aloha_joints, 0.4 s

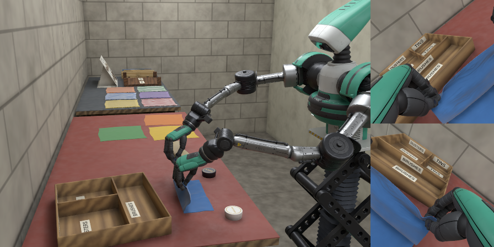R joints 87 19 -98 62 63 -35 47, 685 -14 107, 10 18 -98, 96 25 15, 0, tips 17 45 123, 23 57 126, 4 53 125, -12 49 121, -28 51 109. L joints 55 30 -37 67 54 -53 3, 686 201 107, 11 -19 -98, -96 25 -15, 0, tips 12 -44 124, 21 -48 125, 3 -50 126, -13 -47 122, -27 -49 109. Torso joints 279. Base. Camera 868 1315 641, -16 -95 -28, -99 16 0
[0.954, 0.530, -0.654, 1.175, 0.937, -0.922, 0.055, 0.00, 0.012, -0.044, 0.124, 0.021, -0.048, 0.125, 0.003, -0.050, 0.126, -0.013, -0.047, 0.122, -0.027, -0.049, 0.109, 1.519, 0.336, -1.709, 1.087, 1.101, -0.615, 0.813, 0.00, 0.017, 0.045, 0.123, 0.023, 0.057, 0.126, 0.004, 0.053, 0.125, -0.012, 0.049, 0.121, -0.028, 0.051, 0.109, 0.279, 0.000, 0.000, 0.000]

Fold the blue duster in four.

[0.992, 0.482, -0.645, 1.071, 0.951, -0.858, -0.012, 0.00, 0.018, -0.069, 0.112, 0.019, -0.033, 0.117, 0.005, -0.041, 0.121, -0.013, -0.048, 0.121, -0.027, -0.049, 0.109, 1.500, 0.303, -1.689, 0.999, 1.091, -0.549, 0.782, 0.00, 0.018, 0.065, 0.113, 0.020, 0.041, 0.120, 0.004, 0.047, 0.122, -0.012, 0.049, 0.121, -0.028, 0.051, 0.109, 0.279, 0.000, 0.000, 0.000]
